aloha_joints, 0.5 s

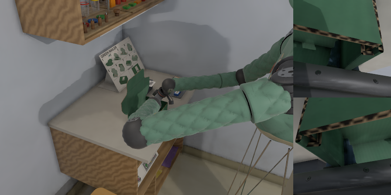R joints 29 35 -48 99 22 -71 45, 807 -202 28, 51 1 -86, -3 100 0, 9. L joints 67 28 -103 95 32 -65 90, 798 27 27, 52 1 -85, -3 100 0, 10. Torso joints 852. Base. Camera 151 1107 1048, 40 -74 -55, -88 -48 1
[1.170, 0.481, -1.798, 1.657, 0.556, -1.134, 1.565, 0.09, 0.504, 0.610, -0.840, 1.719, 0.388, -1.231, 0.790, 0.08, 0.852, 0.000, 0.000, 0.000]

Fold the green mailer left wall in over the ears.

[1.162, 0.475, -1.800, 1.639, 0.561, -1.126, 1.561, 0.08, 0.499, 0.613, -0.840, 1.722, 0.382, -1.204, 0.784, 0.04, 0.851, 0.000, 0.000, 0.000]
